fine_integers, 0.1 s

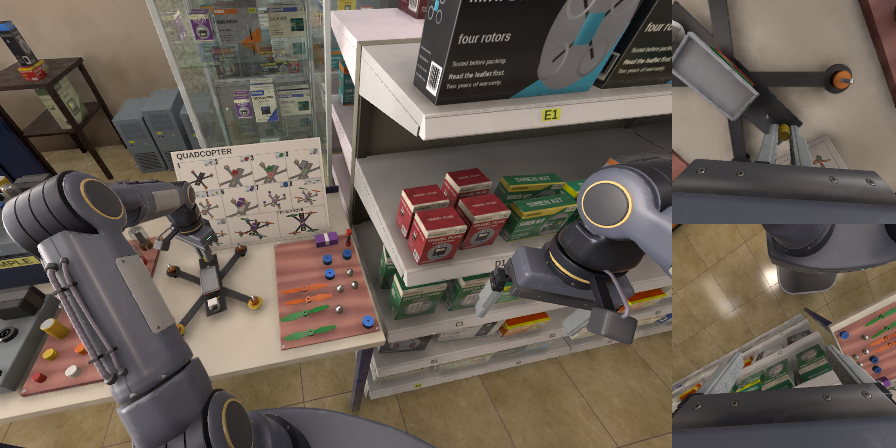R 307 -204 305, 0 0 -100, 0 100 0, 110. L 471 500 38, 0 0 -100, 23 97 0, 15. Base. Camera 51 19 701, 68 16 -72, 23 -97 0
30701,-20433,30481,-3,-31396,11,11000,47101,50041,3767,3609,31192,33,1481,0,0,0

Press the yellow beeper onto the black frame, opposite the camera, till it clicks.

30679,-20485,30479,-2,-31405,3,11000,47094,49923,2910,3609,31195,43,0,-2,1,0
